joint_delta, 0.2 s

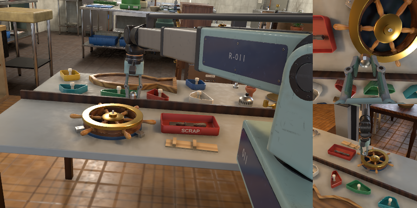R joints 61 85 173 175 0 -85 -158, 437 -706 116, 0 0 -100, 99 12 0, 30. Torso joints 666. Base. Camera 288 393 500, 5 -93 -36, -100 -7 7

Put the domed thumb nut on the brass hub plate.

R450494490490502505468484 B500500500
